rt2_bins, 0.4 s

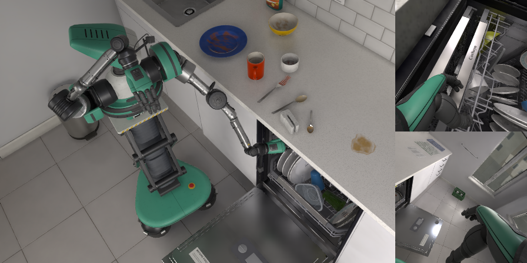R 364 2 1537, 0 0 -100, 100 0 0, 96, tips 15 -12 123, 21 106 124, 4 106 125, -13 107 122, -28 104 102. L 455 597 799, -15 69 -71, -57 -65 -50, 66, tips 15 -6 125, 23 -88 125, 7 -86 125, -10 -40 66, -22 -39 60. Camera 1297 -196 2547, -56 21 -80, 50 86 -12

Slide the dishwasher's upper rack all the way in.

0 128 128 128 128 128 128 0 128 128 128 128 128 128 128 128 128 128 128 128 128 128 128 128 123 128 127 128 128 36 128 135 128 128 121 128 127 119 127 128 128 128 128 128 128
